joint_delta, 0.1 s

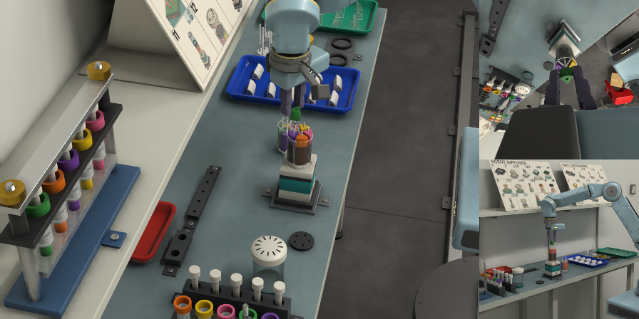R joints -25 27 11 82 -30 86 45, 511 286 201, 0 -1 -100, -55 -83 1, 20. Torso joints 399. Camera 310 1399 1001, 19 -75 -63, -97 -25 0

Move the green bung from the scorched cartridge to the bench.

R536461508541504497420496
